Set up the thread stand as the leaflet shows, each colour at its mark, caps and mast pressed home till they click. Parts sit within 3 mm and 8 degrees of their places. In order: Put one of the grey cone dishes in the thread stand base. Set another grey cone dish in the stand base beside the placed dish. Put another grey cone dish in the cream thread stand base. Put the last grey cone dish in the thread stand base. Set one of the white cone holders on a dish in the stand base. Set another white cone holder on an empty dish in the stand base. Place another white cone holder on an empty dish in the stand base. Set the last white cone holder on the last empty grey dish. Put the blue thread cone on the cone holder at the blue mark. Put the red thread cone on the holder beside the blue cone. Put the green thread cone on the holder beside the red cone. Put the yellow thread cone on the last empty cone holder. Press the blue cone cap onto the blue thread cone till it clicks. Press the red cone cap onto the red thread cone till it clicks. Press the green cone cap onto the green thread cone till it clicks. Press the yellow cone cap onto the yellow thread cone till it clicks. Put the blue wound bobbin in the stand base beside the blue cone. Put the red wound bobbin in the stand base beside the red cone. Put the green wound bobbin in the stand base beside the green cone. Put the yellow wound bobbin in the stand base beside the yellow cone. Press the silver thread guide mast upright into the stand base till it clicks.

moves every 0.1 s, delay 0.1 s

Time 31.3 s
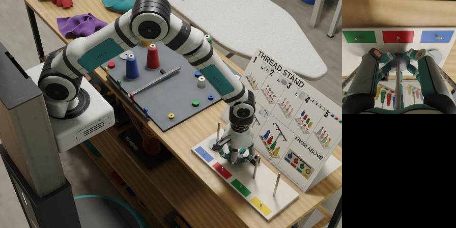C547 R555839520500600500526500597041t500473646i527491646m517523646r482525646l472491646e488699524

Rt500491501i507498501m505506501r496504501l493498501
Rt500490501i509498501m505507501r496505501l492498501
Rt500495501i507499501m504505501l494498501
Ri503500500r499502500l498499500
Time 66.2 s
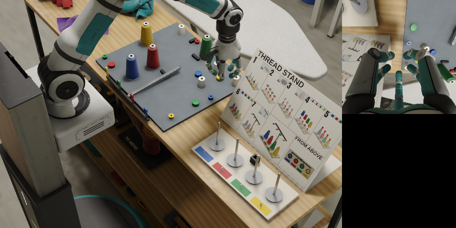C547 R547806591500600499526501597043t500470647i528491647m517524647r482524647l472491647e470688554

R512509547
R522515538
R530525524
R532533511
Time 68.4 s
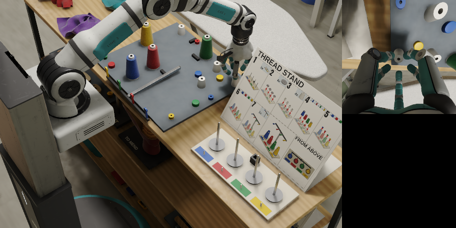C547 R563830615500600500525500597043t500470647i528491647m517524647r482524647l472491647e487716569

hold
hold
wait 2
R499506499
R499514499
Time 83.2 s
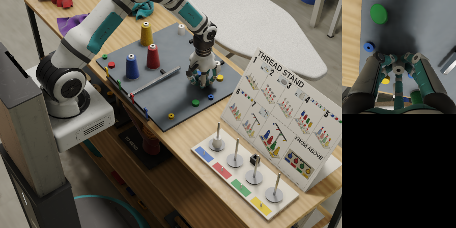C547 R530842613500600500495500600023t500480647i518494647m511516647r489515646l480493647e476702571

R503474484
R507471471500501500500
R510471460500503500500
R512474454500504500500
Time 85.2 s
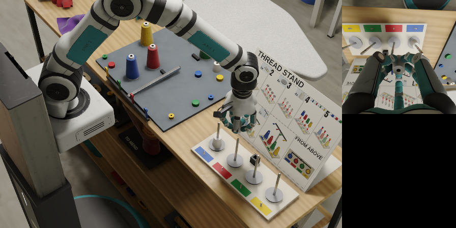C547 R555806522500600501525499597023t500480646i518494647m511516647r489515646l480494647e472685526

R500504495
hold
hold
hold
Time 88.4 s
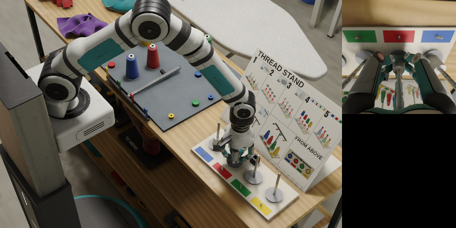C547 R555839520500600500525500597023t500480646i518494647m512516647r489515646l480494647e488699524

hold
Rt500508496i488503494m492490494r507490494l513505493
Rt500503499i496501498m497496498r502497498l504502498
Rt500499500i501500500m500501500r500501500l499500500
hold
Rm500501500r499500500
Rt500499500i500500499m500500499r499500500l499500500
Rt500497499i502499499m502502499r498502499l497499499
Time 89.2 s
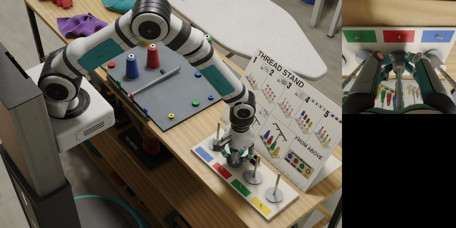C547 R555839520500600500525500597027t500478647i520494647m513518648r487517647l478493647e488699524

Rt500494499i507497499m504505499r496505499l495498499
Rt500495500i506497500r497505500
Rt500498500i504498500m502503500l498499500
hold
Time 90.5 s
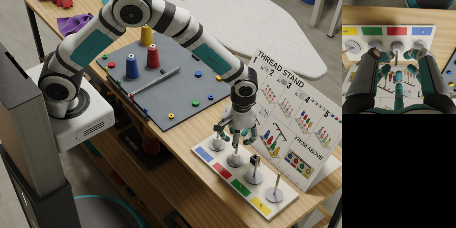C547 R554815523500600500525500597044t500470647i529491646m518524647r483524647l472491646e475687526

R487490547500502500500
R487499551500502500500
R488506553500502501500
R490508553500503500500
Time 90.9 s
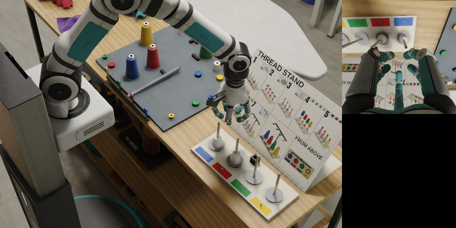C547 R549809542500600500528500596044t500470647i529491646m518524647r483524647l472491646e469683534

R491509554501503500500
R491508554501503500500
R492508553501503500500
R494508553501503500500
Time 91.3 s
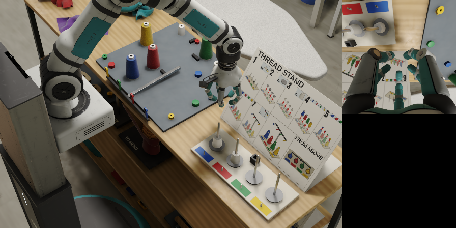C547 R545813568500600499532501595044t500470647i529491646m518524647r483524647l472491646e470685546

R496508554501503500500
R497508554500503500500
R498508554500503500500
R499508554501502500500
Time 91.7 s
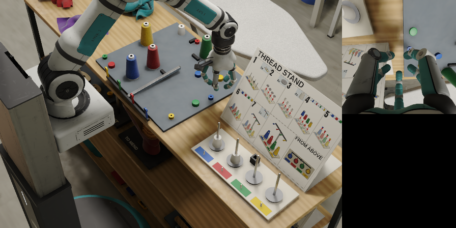C547 R543816588500600499536501593044t500470647i529491646m518524647r483524647l472491646e472689554

R500509553501502500500
R502509553501502500500
R503509553501502500500
R504511551
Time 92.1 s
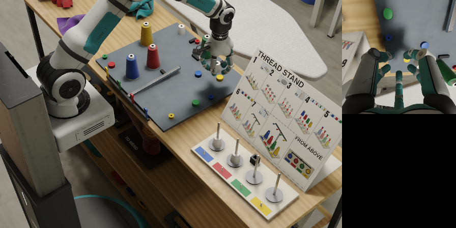C547 R544821612500600499539501592044t500470647i529491646m518524647r483524647l472491646e475698566

R504514544
R504517535
R503515521
R501512509
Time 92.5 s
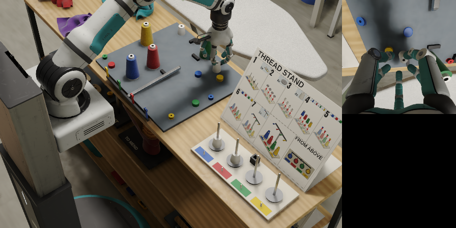C547 R545828633499600499540501592044t500470647i529491646m518524647r483524647l472491646e479712578

R500506501
hold
hold
hold
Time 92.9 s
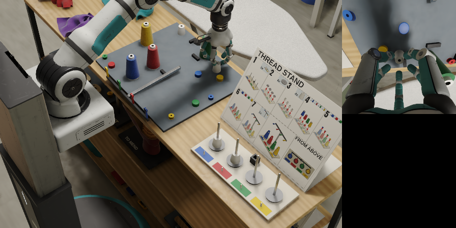C547 R546830634500600500540500592044t500470647i529491646m518524647r483524647l472491646e479713579

hold
hold
R501499498
R501499497
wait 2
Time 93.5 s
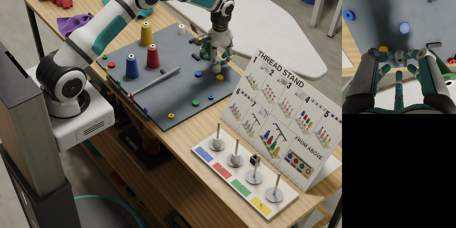C547 R546830634500600500540500592044t500470647i529491646m518524647r483524647l472491646e480714578

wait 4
R500506499500497500500
R500514499500495500500
R500520499
R500521499
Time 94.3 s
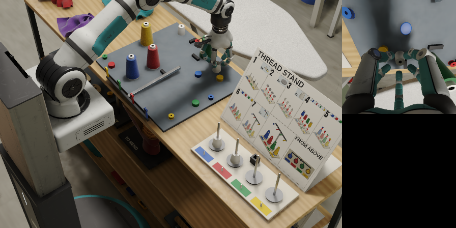C547 R546835634500600500536500593044t500470647i529491646m518524647r483524647l472491646e481717579

R500518499
R500511499
R499505498
hold
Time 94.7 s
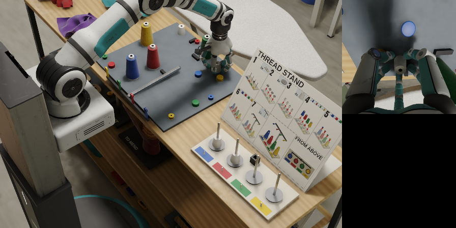C547 R546841634499600500536500593044t500470647i529491646m518524647r483524647l472491646e482720580

hold
Rt500503500i499500500m499499500r501498500l501500500
Rt500506500i496501500m497496500r503496500l504501500
Rr503496500
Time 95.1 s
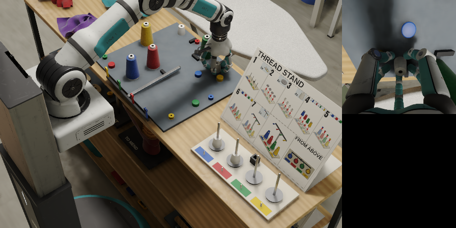C547 R546842634500600500536500593042t500471647i529491646m518524647r483523647l472491646e482720580

R500499499t500506500i496502500m497496500r503495500l504502500
Rt500506500i496502500m497496500r503495500l505502500
Rt500506500i496502500m497496500r503495500
Rt500506500i496501500m497496500r504495500l505501500
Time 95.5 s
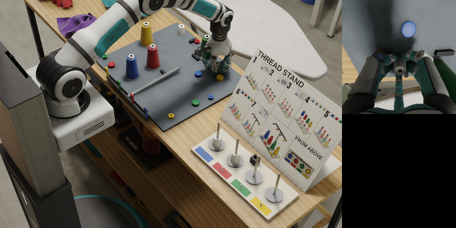C547 R546842634500600500536500593028t500480647i523493647m514519647r487518647l478493647e482720580

Rt500502499i495501500m499499499r501499499l505501500
R500499499500499500500t500501499i495501500l505501500
Ri499500500l505502500
Rt500504498i497501498m497496498r504496498l503501498
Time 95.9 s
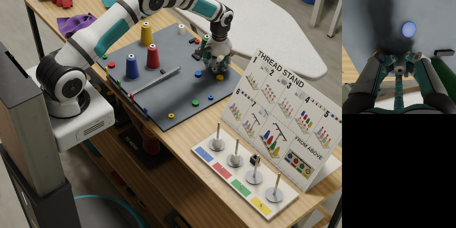C547 R546842634500600500535500594027t500480647i521493647m514519647r487518647l481494647e482720580

Rt500508496i491503495m494491495r507491495l508503495
Rt500511495i486505493m491487493r510487493l512504493
Rt500509496i489504494m492490494r508490494l510503494
hold
Rr508490494
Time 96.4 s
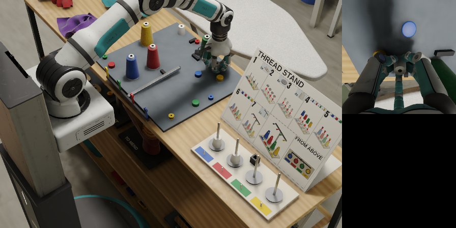C547 R546842634500600500535500594024t500482647i520493646m513518646r488516647l482494646e482720581

Rl510503495
Ri489505495m492489495
Ri489505494m492489494r509489493l511503494
R499497498t500509496i488505494
R499490498t500510495l512503494
R500481496i487505493m491488493
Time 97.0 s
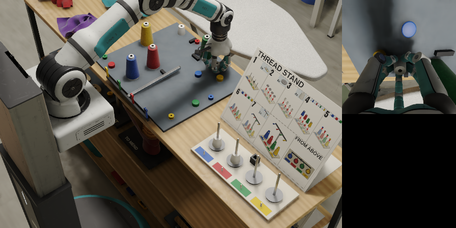C547 R546841634500600500535501594024t500482647i520493646m513518647r488516647l482494646e482719580

R500470486r510488493
R500463473i487506493m491488492l512503493
R500463461r510488492l513503493
R500469453t500511494i486506492m490487491r511487491
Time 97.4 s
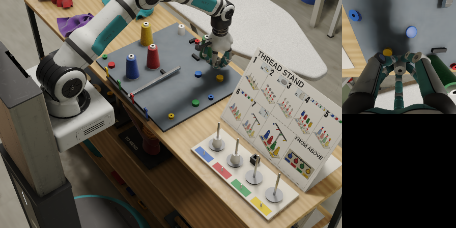C547 R546828627500600500535500594024t500482647i519493646m513517647r488516647l483494646e478707573

R501476448500499500500l514504492
R502479446
R503482445500498500500m491487492
R504483444
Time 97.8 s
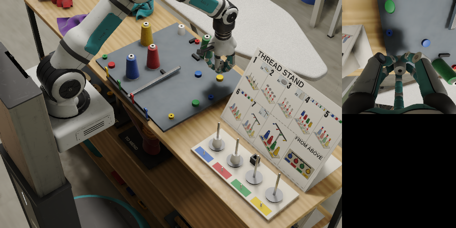C547 R547818605500600501534499594024t500482646i519494646m513517646r488516647l483494646e475695560

R505485444499498500500
R506486444
R506488445499499500500
R507488445500498500500
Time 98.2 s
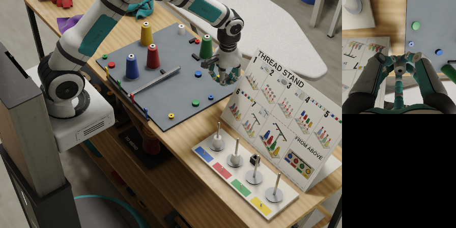C547 R549813584500600500532500595024t500482646i519493646m513517646r488516647l483494646e473689552

R508489444
R509489444499498501500
R511489445
R511490445499498500500
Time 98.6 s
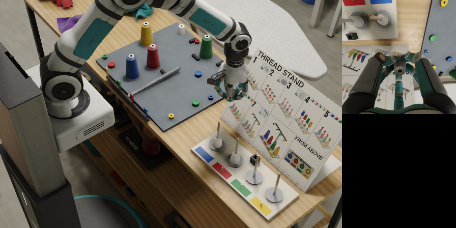C547 R553809560500600500529500596024t500482646i519493646m513517646r488516647l483494646e472686541

R512490445
R512491445500499500500
R513492445500499500500
R515493445t500511495i486507492l514503493
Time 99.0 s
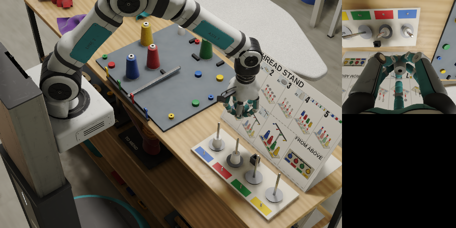C547 R559804534500600501527500596024t500482646i519493646m513517646r488516647l483494646e474686529

R515495446499499500500
R516498447
R514502453
R512506461
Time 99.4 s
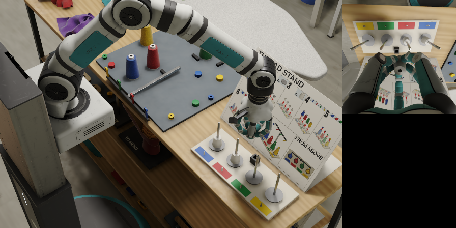C547 R565803514499600500526500597024t500482647i519494646m513517646r488516647l483494646e478689523

R507509475
R503509487
R501505496
R499501500
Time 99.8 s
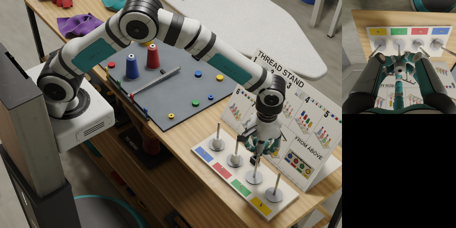C547 R569807502499600500526500597024t500482647i519494646m513517646r488516647l483494646e482694517

hold
hold
hold
Rr512488491l514503492
hold
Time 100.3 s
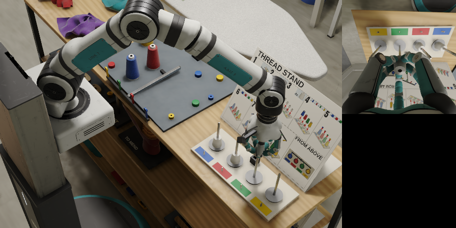C547 R569807501500600500526500597024t500482647i519494646m513517646r488516647l483494646e482694517

R498498502
hold
hold
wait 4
R499503499
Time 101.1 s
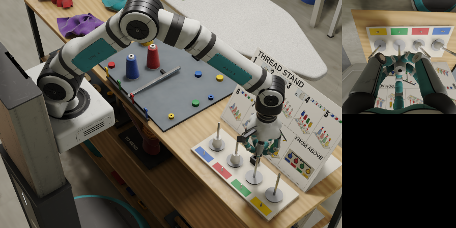C547 R569807502500600500526500597024t500482647i519494646m513517646r488516647l483494646e482694518

R500508499
R500511499
R499513500
R498519500
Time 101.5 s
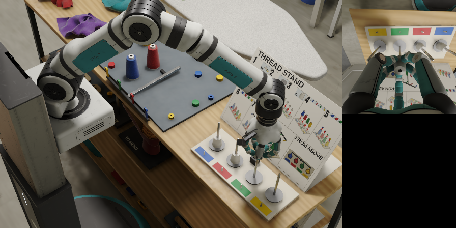C547 R570811502500600500526500597024t500482647i519494646m513517646r488516647l483494646e483696517

R499525500i486508491
R499528500
R499528500
R499528500
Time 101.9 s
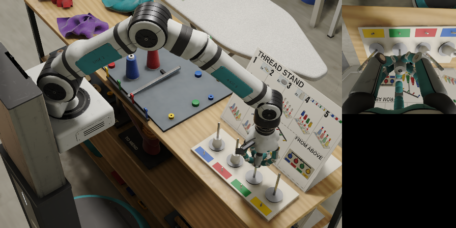C547 R570824502499600500526500597024t500482647i520494646m513517646r488516647l483494646e488701516

R499527500
R499527500
R499526500
R499519500
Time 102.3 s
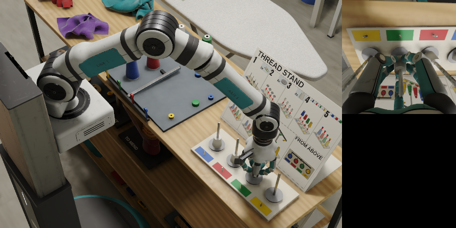C547 R570834502499600500526500597024t500482647i520494646m513517647r488516647l483494646e492706516

R499510500
R498503500
hold
R499499500
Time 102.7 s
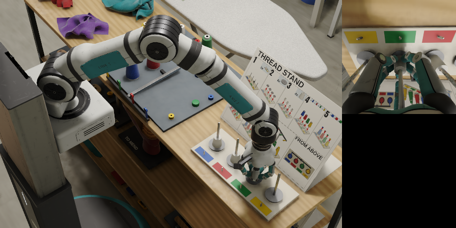C547 R570839502500600500526500597024t500482647i520494646m513517646r488516647l483494646e494709515

hold
Rt500508496i489506494m492490494r509491494l510502495
Rt500503498i496502498m497496498r503497498l503501498
Rt500499500i501500500m500501500r500501500l499500500
hold
Rt500499500m500501500r500500499
Rt500499500i501500500m500500499r500500499l499499500
Rt500497500i503499500m502502500r498502500l497499500
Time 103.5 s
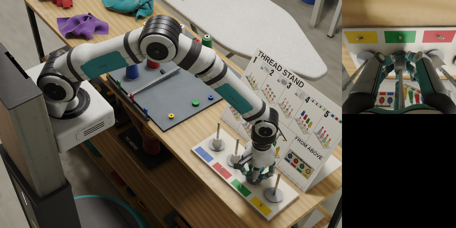C547 R570839502500600500526500597028t500480647i521493647m514519647r487518647l481494646e494709515

Rt500492500i507498500m504505500r496505500l494497500
Rt500493500i506498500l494498500
Ri503499500m502503500r498503500
Rm499500500r500501500
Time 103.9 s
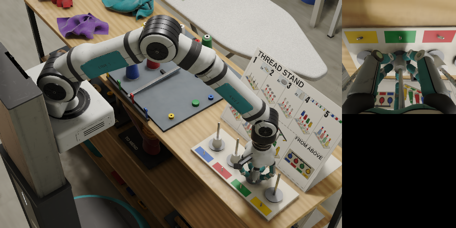C547 R570839502500600500526500597038t500474647i526492647m517523647r484521647l477492646e494709515

Ri498500500m498498500
hold
hold
R499491500t500498500i502500500m501502500r498502500l497499500
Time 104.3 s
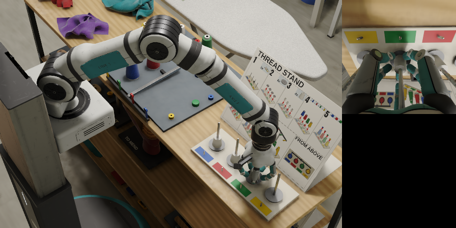C547 R570839502500600500526500597039t500473647i526491647m516522647r484522647l475492646e494709515

R498481500
R498466501
R497455503
R496449509
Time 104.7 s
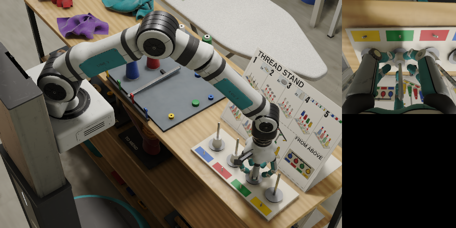C547 R569831502500600500526500597043t500471647i528491647m517524647r482524647l472491646e491705516

R493450516
R489457527
R485465536
R482477543
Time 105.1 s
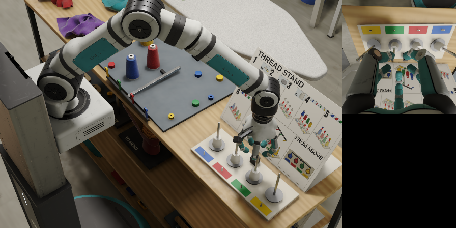C547 R566810511500600500526500597044t500471647i528491647m517524647r482524647l472491646e479691522

R481487547
R480497549501499500500
R480502550
R480504550
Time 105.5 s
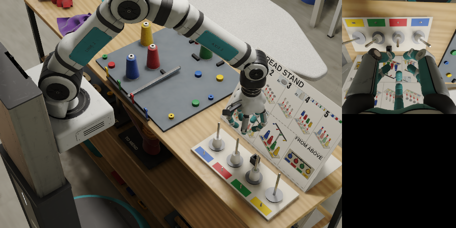C547 R559805528500600500526500597044t500471647i528491647m517524647r482524647l472491646e474686529

R480505549
R480506549
R480506549
R480506549
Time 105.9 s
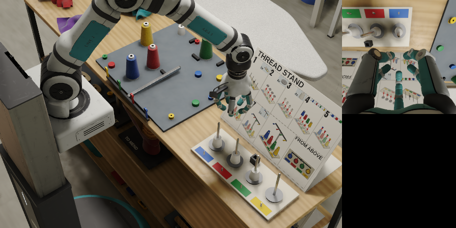C547 R551808550500600500525500597044t500471647i528491647m517524647r482524647l472491646e470684537

R480507549
R480509548
R481510547
R484512540
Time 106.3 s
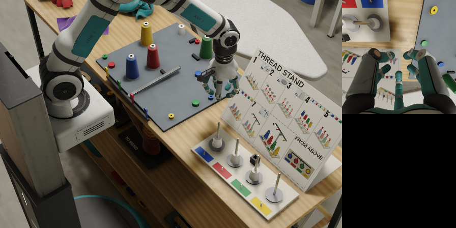C547 R542812574500600500525500597044t500471647i528491647m517524647r482524647l472491646e468684548

R487514532
R492514519
R496511509
R498506502
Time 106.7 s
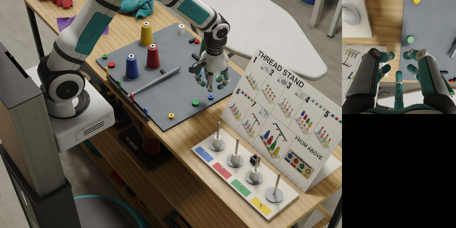C547 R537817585500600500525500597044t500471647i528491647m517524647r482524647l472491646e469686552

hold
hold
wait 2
R500499498
hold
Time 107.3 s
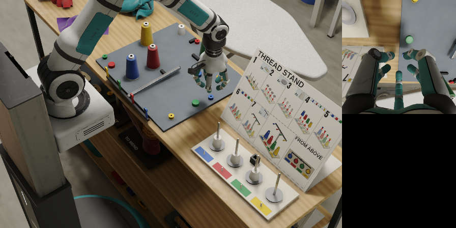C547 R537819586500600500525500597044t500471647i528491647m517524647r482524647l472491646e469687553

R500499498
hold
hold
hold
B500504500
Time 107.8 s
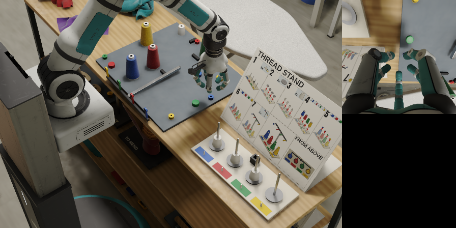C547 R537819586500600500525500597044t500471647i528491647m517524647r482524647l472491646e469687553

B501516500
B501530500
B502538500
B501534500
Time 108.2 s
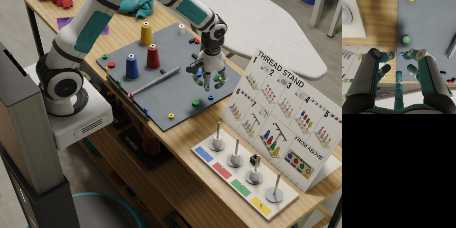C547 R533819592500600500525500597044t500471647i528491647m517524647r482524647l472491646e463687561

B501520500
hold
hold
hold
